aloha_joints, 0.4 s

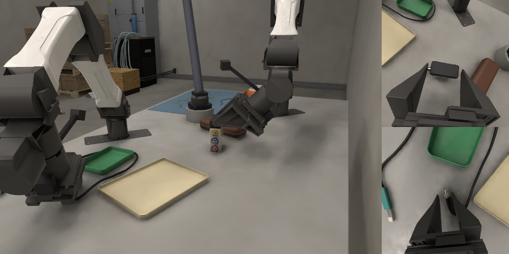R joints -23 43 77 81 93 -5, 345 -433 16, -35 10 -93, 30 95 -1, 30. L joints 39 25 99 51 46 96, 266 -58 88, -40 -57 -72, -82 57 0, 75. Camera 937 -391 319, -88 34 -32, 36 93 -2
[0.677, 0.441, 1.735, 0.895, 0.804, 1.678, 1.00, -0.399, 0.754, 1.338, 1.419, 1.618, -0.082, 0.39]

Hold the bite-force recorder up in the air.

[0.679, 0.456, 1.756, 0.852, 0.801, 1.678, 1.00, -0.390, 0.769, 1.324, 1.427, 1.629, -0.099, 0.39]
